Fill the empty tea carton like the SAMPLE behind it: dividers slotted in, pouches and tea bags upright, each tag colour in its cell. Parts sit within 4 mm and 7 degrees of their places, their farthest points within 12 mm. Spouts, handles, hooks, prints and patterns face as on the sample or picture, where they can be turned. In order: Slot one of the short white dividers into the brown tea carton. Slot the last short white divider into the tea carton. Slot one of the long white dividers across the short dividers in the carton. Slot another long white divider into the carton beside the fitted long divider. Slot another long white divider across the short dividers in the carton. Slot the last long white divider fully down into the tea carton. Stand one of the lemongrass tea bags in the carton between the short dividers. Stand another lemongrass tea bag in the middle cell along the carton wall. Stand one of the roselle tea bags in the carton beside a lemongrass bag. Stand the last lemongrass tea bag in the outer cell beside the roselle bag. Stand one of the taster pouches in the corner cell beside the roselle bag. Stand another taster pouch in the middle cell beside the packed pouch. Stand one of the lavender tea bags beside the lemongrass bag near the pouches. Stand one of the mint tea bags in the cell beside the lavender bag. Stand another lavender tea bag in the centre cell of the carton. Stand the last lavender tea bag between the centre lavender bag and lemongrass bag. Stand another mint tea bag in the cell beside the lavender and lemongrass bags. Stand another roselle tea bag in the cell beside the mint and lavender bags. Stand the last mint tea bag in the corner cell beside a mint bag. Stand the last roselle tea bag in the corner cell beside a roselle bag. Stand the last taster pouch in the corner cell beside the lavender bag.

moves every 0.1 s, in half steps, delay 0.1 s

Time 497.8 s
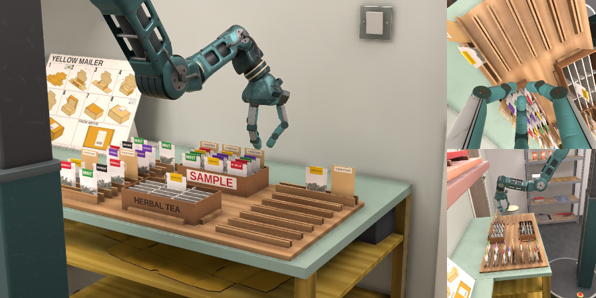C516 R528620675498600496400498503020t500482652i516509652m484509652e475568626

R601482512506498497500
R597482510
R580486508
R561490506502500496500
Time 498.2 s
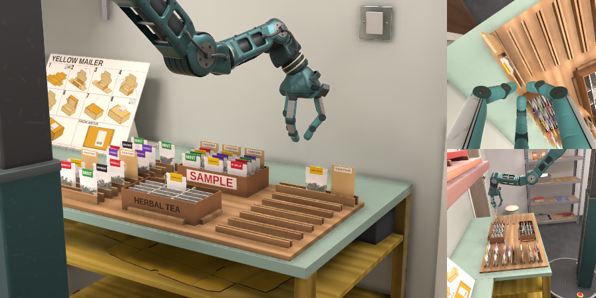C516 R550616677499600498400499501020t500482652i516509652m484509652e488556631

R536494506
R514496503
hold
R500500500
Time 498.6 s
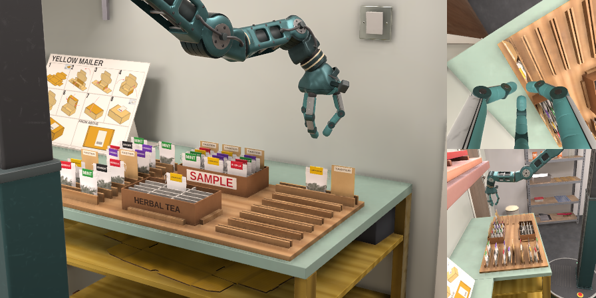C516 R556615678500600499400500501020t500482652i516509652m484509652e492552633

hold
R500500500
R500500500
R500510500e501514498
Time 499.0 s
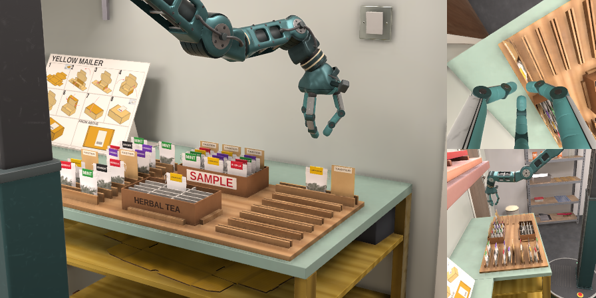C516 R556615678500600499400500501020t500482652i516509652m484509652e492552633

R498526499e501530498
R498540499e501540498
R500544500e500540500
R502538501e500540500
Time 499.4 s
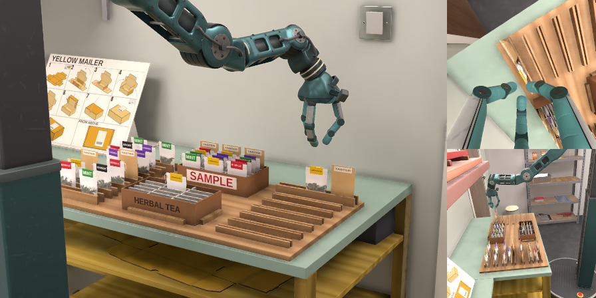C516 R556623678500600499400500501020t500482652i516509652m484509652e491560632

R502522501e501528498
hold
hold
hold
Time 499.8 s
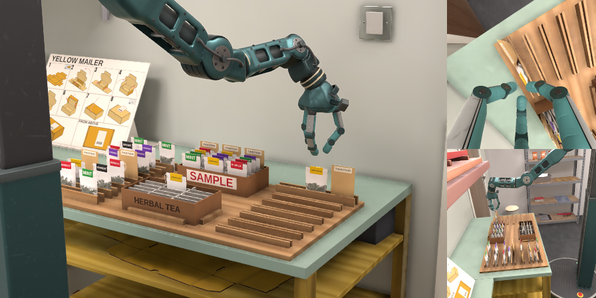C516 R556626678500600499400500501020t500482652i516509652m484509652e492563632

hold
hold
R500514500502500501500
R497528501
R497540501
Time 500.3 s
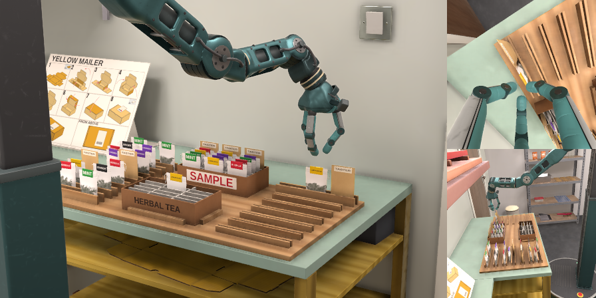C516 R556628678500600500400500501020t500482652i516509652m484509652e492563632

R499544502t500502500i498499500m502499500
R500538500t500504500i496497500m504498500
R500526500t500504500
R500512500t500504500i495497500m504498500
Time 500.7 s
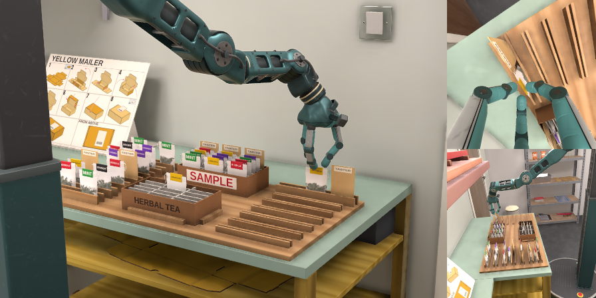C516 R556636678500600500400500501015t500484652i514508653m486508652e493561634

Rt500504500i495497500m504498500
Rt500504500i495497500m504498500
Rt500504500i499500500m504497500
Rt500499500m505497500
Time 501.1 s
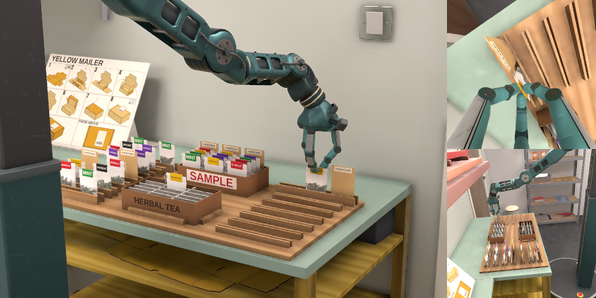C516 R556637678500600500400500501007t500488653i510506654m490506653e493561634

Rm506497500
Rt500502499i496498498m503498498
Rt500506498i491495496m506497496
Rt500509496i487493493m509495493
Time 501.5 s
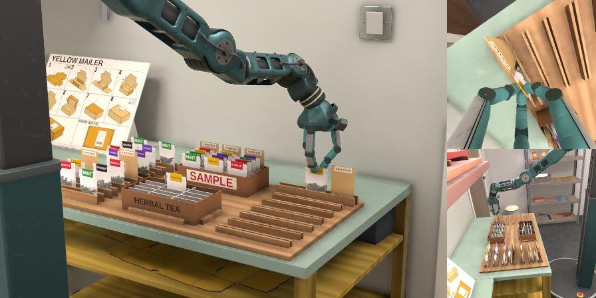C516 R556637678500600500400500501004t500489652i511506653m493504653e493561634

Rt500509496i486492492m510494493
hold
hold
R500490500e500488500
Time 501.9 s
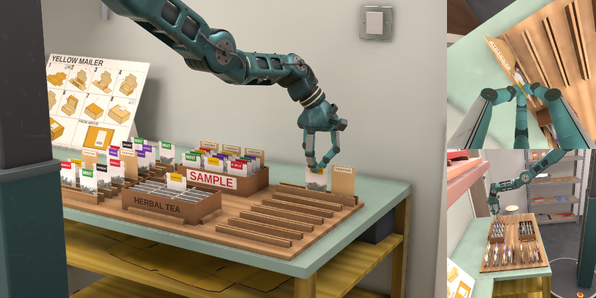C516 R556637678500600500400500501000t500492651i509505653m494503652e493561634

R500474500e500472500
R500460500e500462500
R500450500e497464496
R498448499e497466496
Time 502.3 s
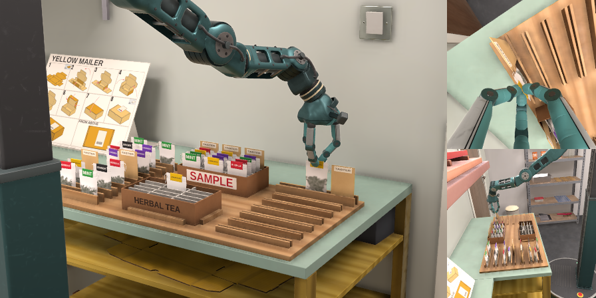C516 R556630678500600500400500501000t500492651i509505653m494503652e493554634

R498454499e498462499
R500458500e500456500
R500460500e502456501
R500464500e504452502
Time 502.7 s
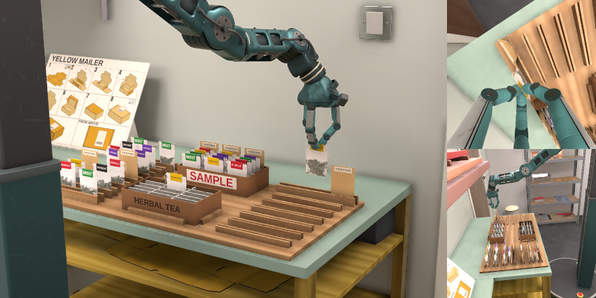C516 R556620678500600500400500501000t500492651i509505653m494503652e493545633

R500478500e504458505
hold
hold
hold
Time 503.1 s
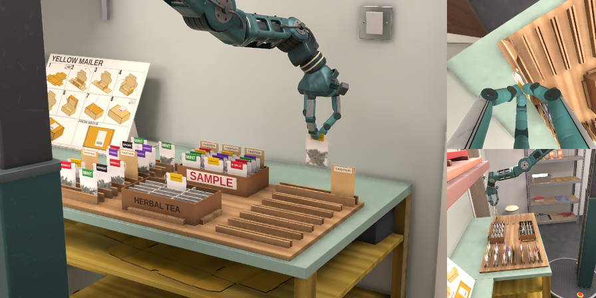C516 R556616678500600500400500501000t500492651i509505653m494503652e493540634

hold
hold
R482498495500502500500
R461498488
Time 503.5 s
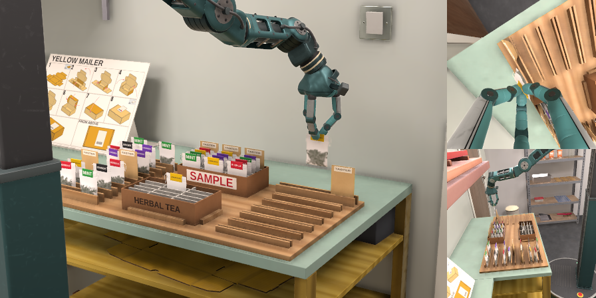C516 R556616678500600500400500502000t500492651i509505653m494503652e492542633

R434498482
R417494477497500501500
R404494472497502501500
R396494470
